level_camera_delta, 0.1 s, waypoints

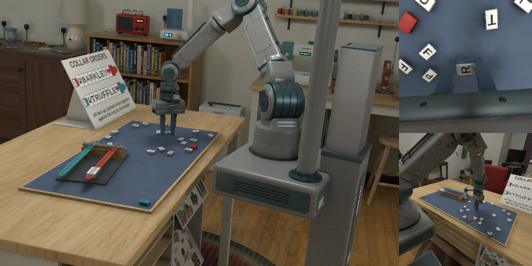R -83 537 1813, 0 100 0, -91 1 -42, 27. Camera 601, 2 28 96, 100 -6 0

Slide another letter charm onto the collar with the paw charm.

R489484469500498499490
